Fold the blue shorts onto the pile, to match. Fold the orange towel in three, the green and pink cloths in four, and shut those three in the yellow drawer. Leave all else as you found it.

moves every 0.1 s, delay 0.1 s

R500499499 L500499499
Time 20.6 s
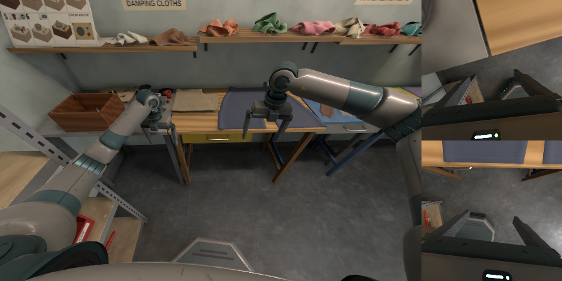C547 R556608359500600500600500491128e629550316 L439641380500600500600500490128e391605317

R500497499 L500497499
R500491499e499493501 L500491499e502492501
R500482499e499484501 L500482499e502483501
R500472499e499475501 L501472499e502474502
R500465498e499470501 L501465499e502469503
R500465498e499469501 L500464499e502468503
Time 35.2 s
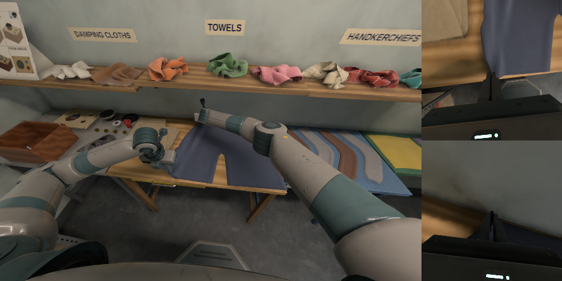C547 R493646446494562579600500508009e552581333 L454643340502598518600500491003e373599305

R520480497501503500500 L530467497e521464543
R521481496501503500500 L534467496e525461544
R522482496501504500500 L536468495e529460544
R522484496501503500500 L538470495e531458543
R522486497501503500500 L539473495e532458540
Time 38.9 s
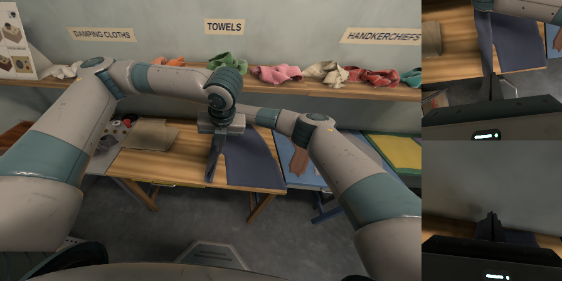C547 R524629442506557582600500493003e583573333 L511597337502598519600500490003e429539349

R512497497501502501500 L514486499
R515499497501501504500 L519496498500500498500
R519501497500501506500 L527505496499500497500
R524503497499500508500 L536513495498500496500
R527504496499500508500 L543519493498500496500
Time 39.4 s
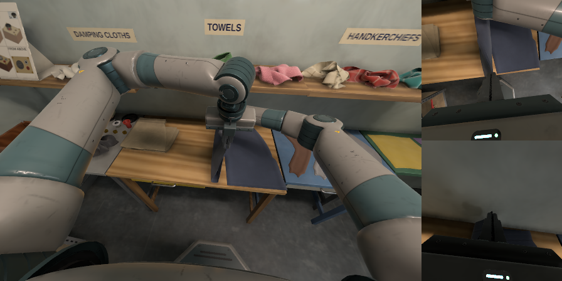C547 R529629442506556582599504491003e588574332 L518595336504598519600498490003e435534349

R529505496499500509500 L546523493498500496500
R527505496499500509500 L545525493498500496500
R524506497499500508500 L541524493498500496500
R522506497499500506500 L538524493498500497500
R520507497499499506500 L535524494498500497500
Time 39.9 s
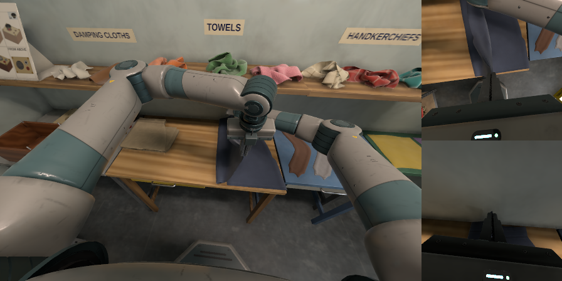C547 R540632441499558581598515490003e599575328 L535604334508598516599493491003e448541350

R518508497498499506500 L534525494497501497500
R518509498498499506500 L533525494
R517510498498500506500 L532525494497501497500
R517510498499500505500 L530525494e523528495
R516510498499500505500 L529526494497500497500
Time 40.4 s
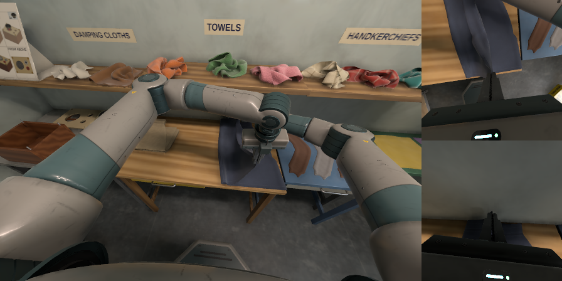C547 R547636440494560580597522491003e606577325 L549614332511599512599490490003e460550349

R515510498499499505500 L529526494
R515510498499499506500 L528526494497500498500
R514509498499499506500 L527526494497500498500
R514509498498500506500 L527525495497500497500
R513508499498500505500 L526525495497500497500
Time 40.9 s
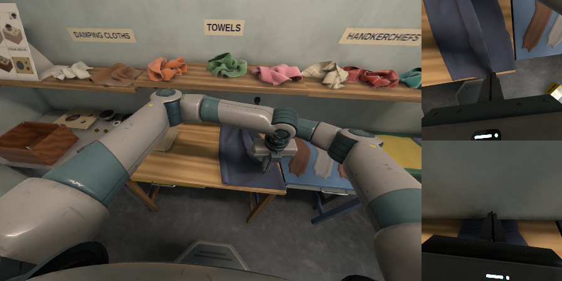C547 R554641440488561579595530491003e612579321 L561626330513599508599488491003e470562346

R511508499498499505500 L525524495497500497500
R511508498498499504500 L524524495497501497500
R512509498498499505500 L524524495497501497500
R511508498498499505500 L524524495497501497500
R510508498498499505500 L523524495497500497500
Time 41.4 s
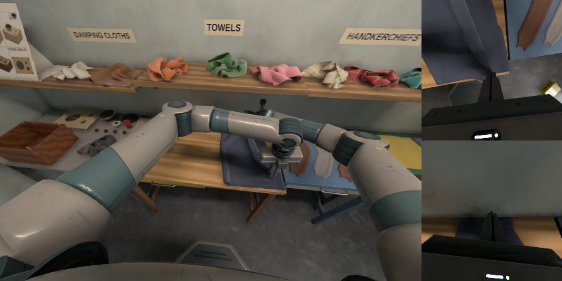C547 R559645440483562577593536491003e615579319 L571636329516599503598484490003e477569342

R509507499498499504500 L522524496497500497500
R509507499499499504500 L521524496497500497500
R509507499499499505500 L520524496497500497500
R508506498499499504500 L518521496498501497500
R505504499499500503500
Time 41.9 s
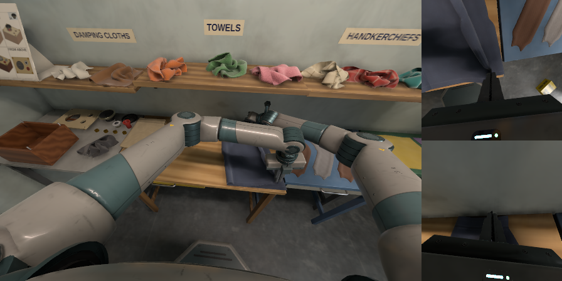C547 R563648440478563575591541492003e617579318 L580646328519598499598481491003e483577338

L506506498
hold
R499498499500500500500
L499499498
hold
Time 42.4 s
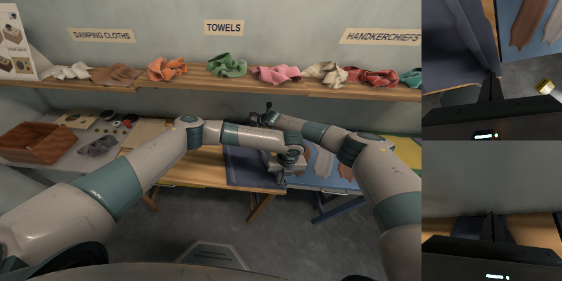C547 R564649440478563574590542491003e617579318 L582648328520598499597480490003e483578337

hold
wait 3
R499499499 L500499499
R501501498500500501500 L502502498
R504502498 L505505498499500501500e509500496
R507504498500500502500 L508507497
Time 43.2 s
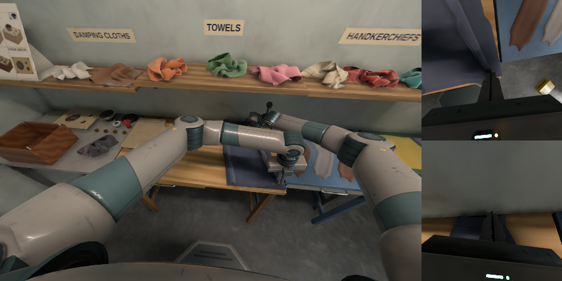C547 R564649439477563574590543491003e617579318 L582649327520598498597480490003e484578337

R508504498501500503500 L509508497500500501500
R508504497 L509509497500500501500
R507504497501500503500 L509509497
R507504497 L508509497500500501500
R507504497500500502500 L508508497
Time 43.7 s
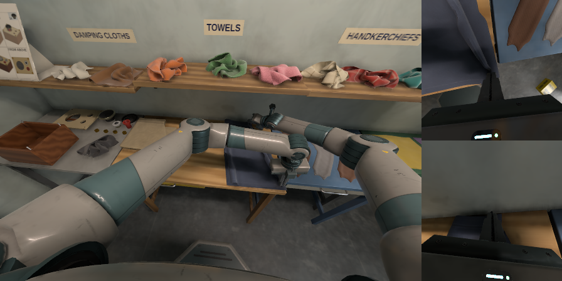C547 R568652439475562575588546492003e619580316 L586653327518598498598482490003e489579334

R505503498 L506506497500500501500
R503501498
hold
hold
hold
hold
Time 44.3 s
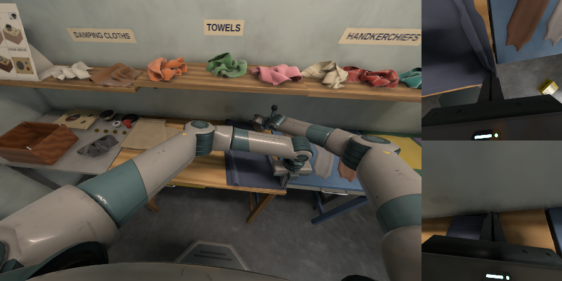C547 R569653439474561575588547492003e620580316 L588655326517599498598483490003e492580333

hold
R498499499
R497499499
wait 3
R499498498500500500511 L500499499500500499512
R499497498500500500516 L501499499500500498517
R501496498 L503499499
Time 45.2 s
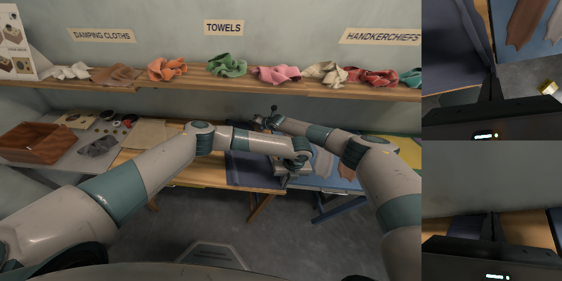C547 R569653439474561575588547492014e619580316 L588655326517599498598483490014e492580333

R502496497500500500510 L504499499500499498510
R504496497 L506499499500500498500
R506496497 L507499498500500497500
R508496497 L510498498500500496500
R510496496 L513498498500500494500
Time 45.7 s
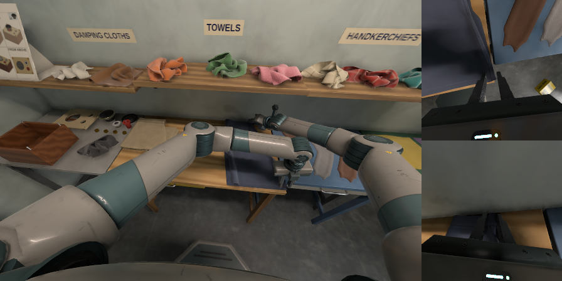C547 R570652439474561575588547492029e621579315 L590655326520598498598480490030e492581332

R514497495 L517497497499500493500
R519497495 L519497497499500493500
R523497494 L518496497499500493500
R526495491 L514493498500500493500
R527489483501500495500 L504482498502499495500e496494505
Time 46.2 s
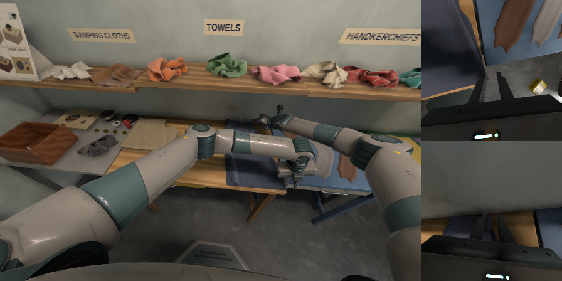C547 R578651437474561575588547492029e625576313 L597654325528596497595471491030e493583331

R530481473501501490500 L494468497503499498500e493482511
R529472463501501486500 L485457496504499501500
R529467458501501485500 L479454495505499502500
R524471460500501488500 L474463497505502503500
R519478465499500491503 L472475499505505504503
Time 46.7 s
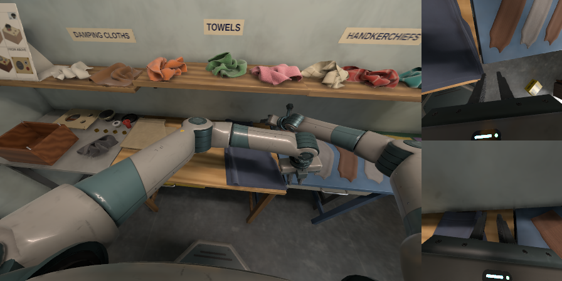C547 R590642426484564576594534491029e639572302 L594641324530595502595470491030e489574336

R515484469497500494500 L470485500505508505500
R513487471497499495500 L470490501506510506500
R513488471496499496500 L468492501506510506500
R512489471496499496500 L467493501506510506500e485483510
R511489472496500496500 L464493502506510506500e483485510
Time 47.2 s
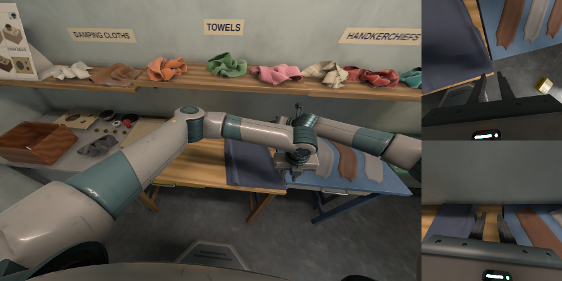C547 R596637415489567574596526491032e646568295 L584635325525597506595477479033e484570339

R511490473496500496503 L463494501506511506503e482485510
R509490474496500496500 L461494502506510506500
R510491474496499496500 L460494502506510506504
R509491475496499496500 L458494502506510506500
R509491475497499496500 L456495502506510506500
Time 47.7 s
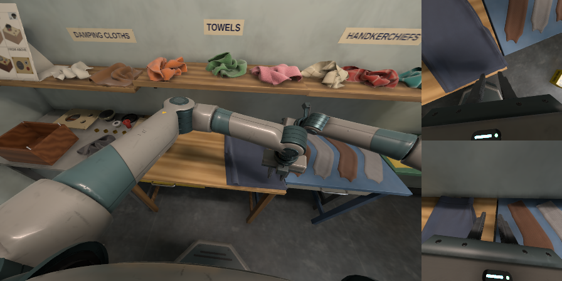C547 R600633405492571570597521490035e651563289 L570633326519598511593486465037e476564344

R508492476496499496500 L453495503506510506500
R507492477496500496504 L452495503506510506503
R506493478496500496500 L450495504506510506500e470486508
R506494479496500496505 L449497503506510506500e468484508
R506494481497499496500 L447497504506510507500
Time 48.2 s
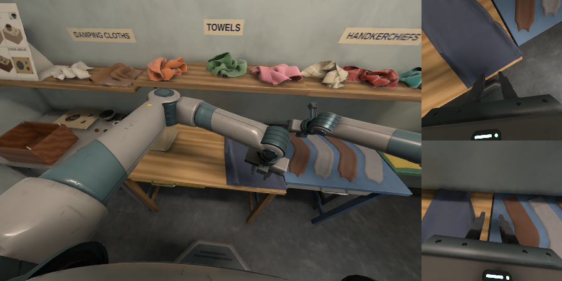C547 R604630396496575567598515490039e655559283 L552632327513598517587497451040e465559347

R505494482497499496500 L445497504506510507500
R505494484497499496500 L443497504505510507500
R504495485496500496500 L441497504505510506503
R503496486496500496503 L439498504505510506500
R502497487496500495500 L437498505506510506500
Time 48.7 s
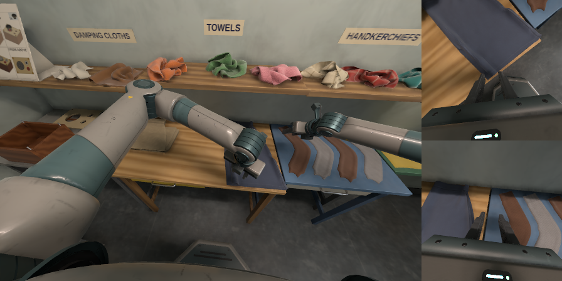C547 R607629388500578563599509490043e657556280 L528631329508597524578509439043e446553350

R502497489496499496500 L435498505506510506500e449487499
R501497491496499496500 L434498505506510506500e445487497
R501497493496499496500 L432499505506510506500e442487494
R500498495497500496500 L434499505506509506503e443488492
R499498496498500497500 L450499503504507505500
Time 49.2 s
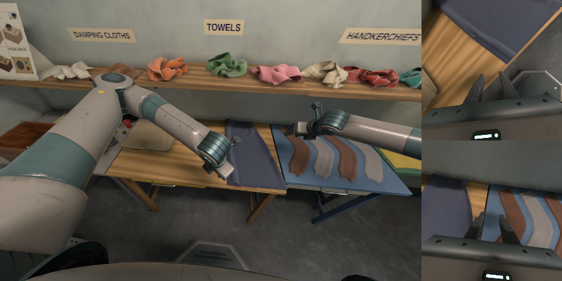C547 R608628385503581559599503490043e658555280 L506630331505595531569519430043e429549350

L471499501
hold
hold
R500499500
hold
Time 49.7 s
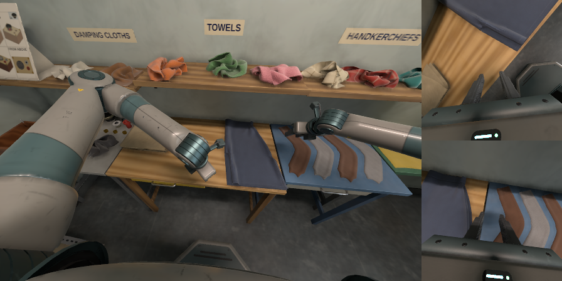C547 R608628384505582557600500490043e657554281 L493630333503594534564524427046e418547348

hold
hold
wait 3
L498500499
hold
hold
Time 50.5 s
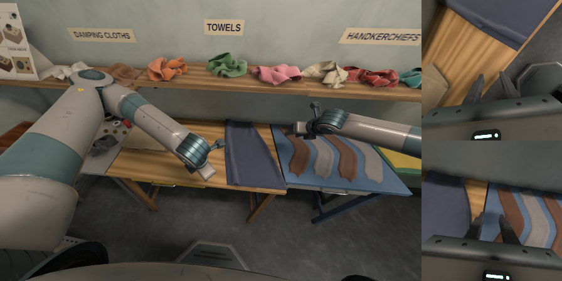C547 R608628384505582557600500490043e657554281 L493630333503594534564524427046e418547348

hold
hold
B498497500
B491487500
B482474500
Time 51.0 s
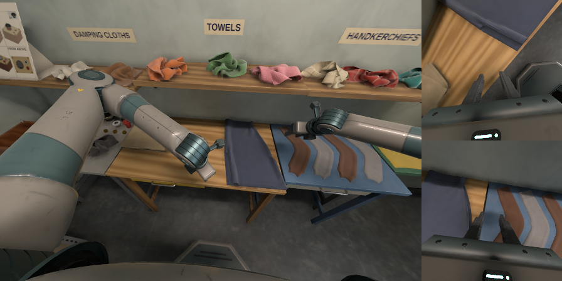C547 R609628384506582557600500490043e659554280 L494631332503594533564524427046e419547346

R503498497500500500500 B473462500
L504497496 B469456500
B468454500
B471459501
B478469501
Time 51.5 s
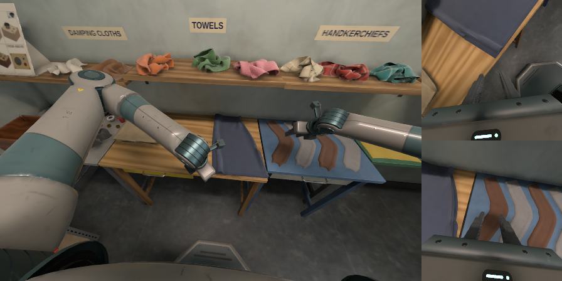C547 R608628385505582557600500490043e654554283 L493630333503594534564525427046e415547350

B488483500
hold
L496500502500500499500
L498500500
R501498497
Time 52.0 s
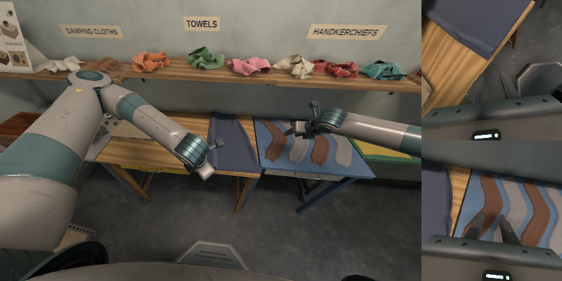C547 R608628385506582557600500491043e657554281 L493631333503594534564524427046e417547347

hold
hold
hold
hold
hold
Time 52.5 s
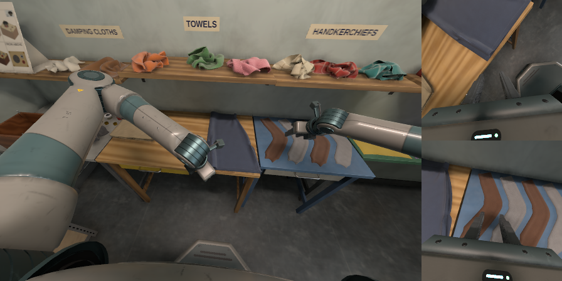C547 R608628384505582557600500490043e657554281 L493630333503594534564524427046e418547347

R497499498500500501500
R493501497500500503500
R484505495499500506500
R473509493498500510500
R461513490497500515500 L499499499
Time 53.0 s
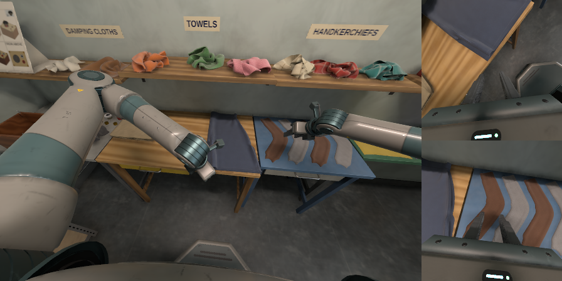C547 R606629384502582557599504490043e657555281 L493630333503594534564524427046e418547348

R451515486496501520500e498508503
R442516482495502525500e497509504
R433514478493503529500e496511505
R425513473491504533500e496515504
R418509470489505537500e495516505
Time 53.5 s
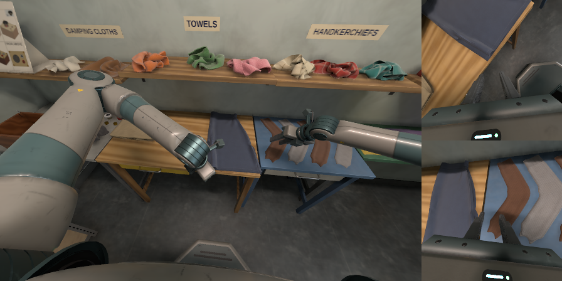C547 R585635378478583551594533487043e656558282 L493630333503594534564524427046e418547348

R413503467487507540500e495519504
R410496464484509544500e494521504
R409488463481511547500e494524503
R412480463478513549500e493525503
R417472466475516551500e493526502
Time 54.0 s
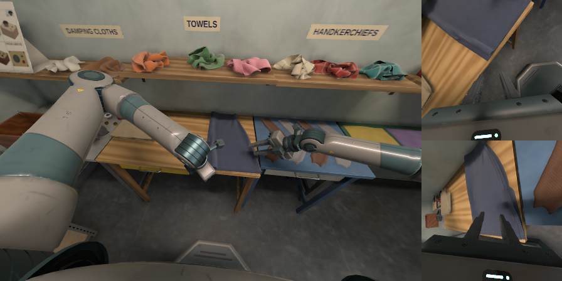C547 R548635363436566540554575463043e654567284 L493630333503594534564524427046e418547348

R425465470471518553500e492527502
R434459476468520554500
R446457483465523554500
R458457491463525553500
R471459498461526553500e490533496
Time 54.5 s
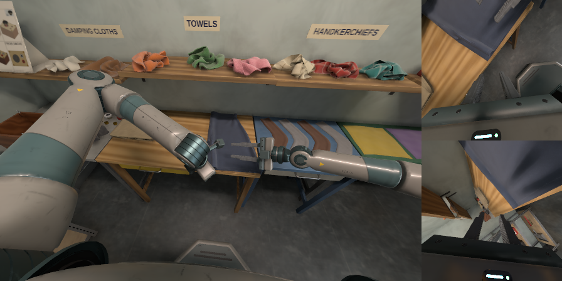C547 R525622355413530540491568428043e652575284 L493630333503594534564524427046e418547348

R483463506459527552500e489536494
R497467514459528552500e489536493
R508473520459528551500e489531495
R519482523460529550500e489528496
R528493523461529548500e490525496
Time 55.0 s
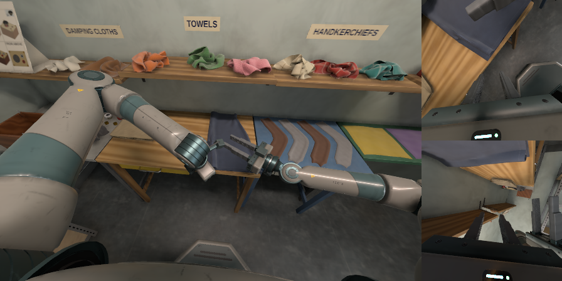C547 R521609359423500564436495423043e648586283 L493630333503594534564524427046e418547348

R534506520462530545500e490524496
R537518515463530542500e490523496
R539528509464530539500e489522496
R540536502466530536500e490521495
R539542495468530533500e490521495
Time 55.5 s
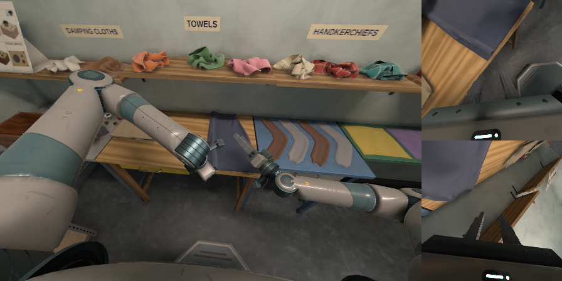C547 R535613366455503589439426472043e645595281 L493630333503594534564524427046e418547348

R538545489470529529500e490519496
R535547483471528526500e491518496
R532546477473527522500e491517496
R529544473476525519500e491515496
R526540471479523515500e492513497
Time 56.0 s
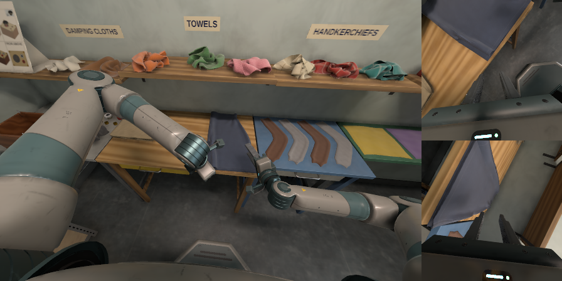C547 R549631361485530594472407525043e642603278 L493630333503594534564524427046e418547348

R523536470481521513500e493512497
R519531471483519510500e494510499
R516526473486516508500e494509498
R512521477488513506500e495507499
R510516481491511504500e496506499
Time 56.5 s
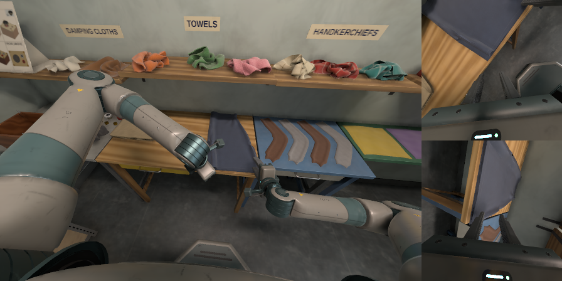C547 R558645350502551586498414551043e639607276 L493630333503594534564524427046e418547348

R507512486493508503500e497504500
R504507490
hold
hold
R500499499
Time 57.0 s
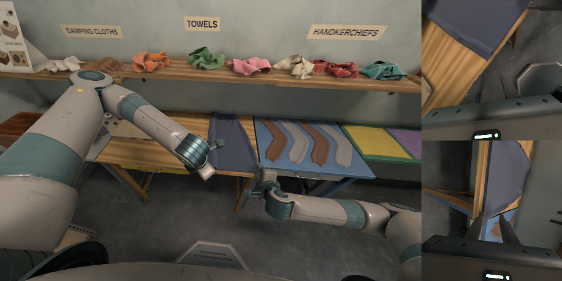C547 R560649346507557582505418557043e638609276 L493630333503594534564524427046e418547348

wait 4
L500500500
L502501501501502500500
L506503503502504500500e501511500
L510505505504508499500e501518499
L515507508506511499500e501527499
L519509511507513499500e501534498
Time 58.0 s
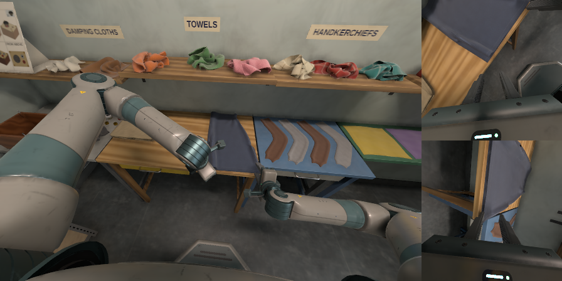C547 R560649346508557582505418557043e638609276 L495632334505593535561525425046e419550348

L522511513509515499500e501540497
L525512515511517499500e501545495
L526513516514518500500e501552493
L526512517516518501500e501557490
L524513517517518502500e501561485
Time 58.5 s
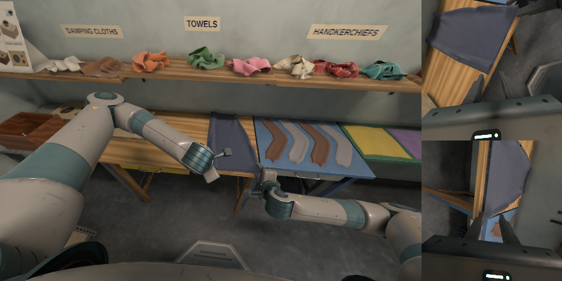C547 R560649346508557582505418557043e638609276 L504636339514589544545535418046e419564347

L522512517518517503500e502563481
L518512517519515505500e501564478
L514512516519513506500e501564474
L509512514519511508500e501562471
L503511512519509510500e500559469
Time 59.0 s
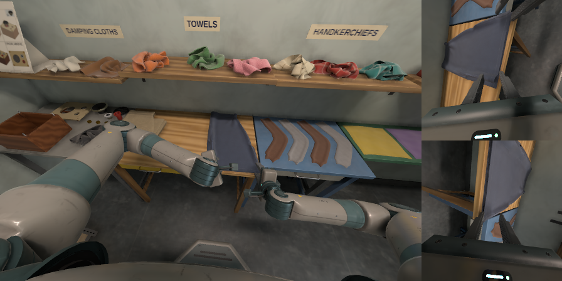C547 R560649346507557582505418557043e638609276 L512641346521577560524555420046e421589340

L498510510518507511500e500556467
L494510507516505512500e500552466
L491510505514503512500e500547467
L489509503512502512500e500540469
L487508501511500511500e500534471
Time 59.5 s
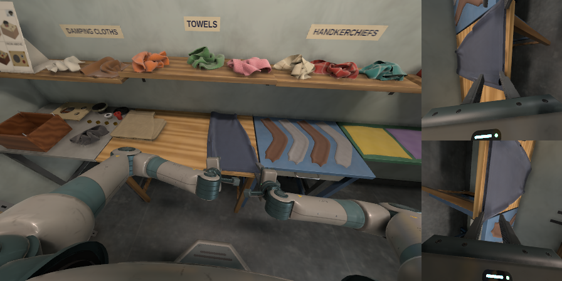C547 R560649346507557582505418557043e638609276 L512646351517565574506574433046e421610327

L488506500509500510500e500528475
L489505499507499508500e500522479
L492504498505500506500e500516485
L494502498e500510490
L497501499502500502500
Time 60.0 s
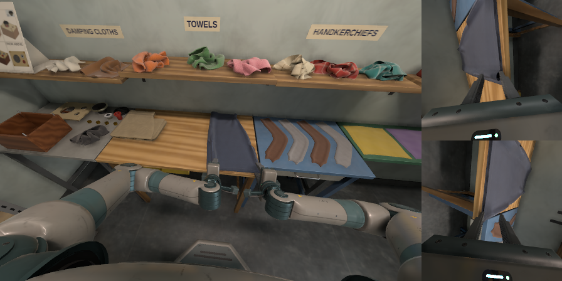C547 R560649346507557582505418557043e638609276 L508649351509558581496581442046e421621318

hold
hold
L499499499
hold
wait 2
R499506499500500500536 L500506499500500500534
